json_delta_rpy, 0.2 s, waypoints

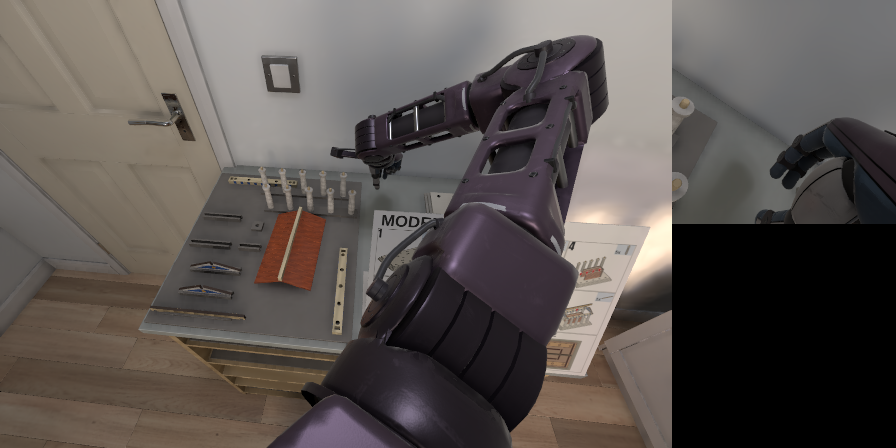R 305 -576 131, -9 -4 -100, 20 -98 2, 26, tips 13 20 105, 20 58 106, 5 58 105, -8 34 55, -18 33 50. Base. Head -56 50. Camera 92 -68 614, 36 -53 -77, -83 -56 0

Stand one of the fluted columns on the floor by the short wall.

{"arm": {"position": {"x": 22.0, "y": 15.6, "z": -1.0}, "rotation": {"roll": -0.4, "pitch": -1.5, "yaw": 9.5}, "thumb": {"thumb_x": -0.1, "thumb_y": -0.3, "thumb_z": -0.3}, "index": {"index_x": 0.1, "index_y": 0.4, "index_z": 0.0}, "middle": {"middle_x": 0.0, "middle_y": 0.0, "middle_z": -0.1}, "ring": {"ring_x": 0.0, "ring_y": 0.1, "ring_z": -0.1}, "little": {"little_x": 0.6, "little_y": 0.0, "little_z": -0.6}}, "head": {"pan": 0.2, "tilt": 0.0}}
